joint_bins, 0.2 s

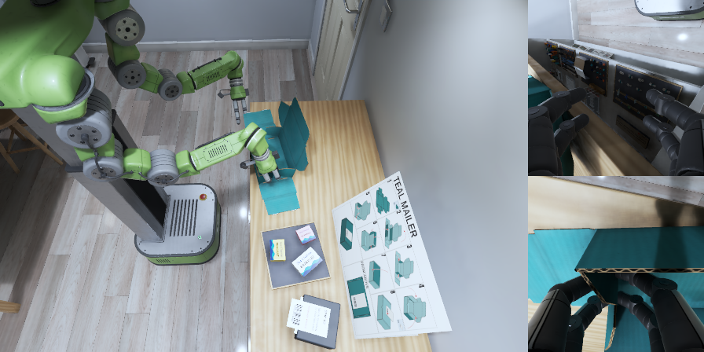R joints -13 -11 51 67 32 -111 -52, 546 -103 872, 29 0 -96, -18 98 -6, 0, tips 19 -9 146, 18 4 145, -18 5 145, -18 -9 147. L joints 33 -16 46 61 93 -136 -60, 419 227 823, 12 -70 -71, -5 71 -71, 70, tips 19 43 147, 18 -43 147, -18 -42 147, -18 44 146. Torso joints 739. Base. Camera 495 -696 1867, 1 51 -86, 100 -3 -1

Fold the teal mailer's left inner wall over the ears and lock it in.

128 128 128 128 128 128 128 0 128 128 128 128 128 128 128 128 128 128 128 128 126 125 145 120 142 110 150 142 128 128 128 128 128 128 128 128 128 128 128 128 128 128 128 128
